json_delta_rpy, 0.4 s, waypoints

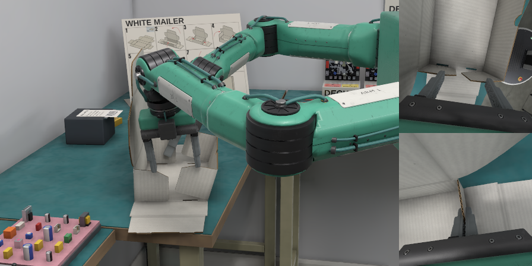R 639 -191 36, 44 -1 -90, -1 -100 0, 2. L 612 64 89, -11 -18 -98, -99 3 11, 80. Base. Camera 549 1372 524, 1 -96 -27, -100 0 -2

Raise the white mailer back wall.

{"right": {"position": {"x": -8.1, "y": -0.7, "z": 22.2}, "rotation": {"roll": -0.1, "pitch": 1.0, "yaw": 0.0}, "grip": 0.18}, "left": {"position": {"x": 11.9, "y": -0.5, "z": -17.8}, "rotation": {"roll": 0.4, "pitch": -6.7, "yaw": 0.0}, "grip": 0.54}, "base": {"forward": 0.1, "left": 0.0, "turn_left": 0.0}}
